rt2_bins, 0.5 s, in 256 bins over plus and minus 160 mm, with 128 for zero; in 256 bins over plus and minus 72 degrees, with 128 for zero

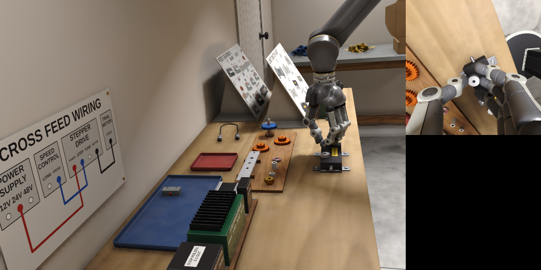R 506 -161 58, 0 0 -100, -99 13 0, 22, tips 0 -22 176, 30 11 176, 0 23 179, -30 13 176. Base. Camera -36 990 520, 64 -70 -32, -76 -64 -11

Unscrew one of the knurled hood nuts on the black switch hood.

0 128 128 128 128 128 46 197 128 121 128 128 138 129 128 131 127 128 138 129 128 128 128
